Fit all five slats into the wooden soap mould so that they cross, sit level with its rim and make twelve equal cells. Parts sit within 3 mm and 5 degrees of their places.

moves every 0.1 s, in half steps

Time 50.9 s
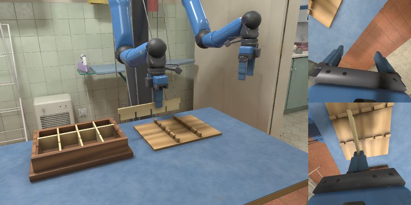C519 R501582475501600501541500409005e465536545 L599559502500600500561500579094e568522572

R415500441
R415498441
R413500442
R413500440500500500500
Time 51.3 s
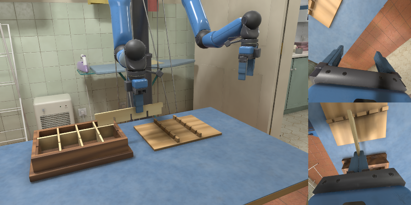C519 R482582462501600500541500409005e464535539 L599559502500600500561500579094e568522572

R413500440
R413498440
R413498442
R413500442
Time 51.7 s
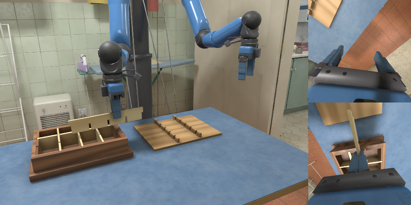C519 R463582449502600501541500409005e461532528 L599559502500600500561500579094e568522572

R415500443
R420498445
R435502455
R455506468
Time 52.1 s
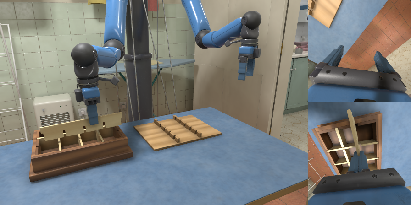C519 R446582437502600501541500409005e455528516 L599559502500600500561500579094e568522572

R478504485
R493502495
hold
hold
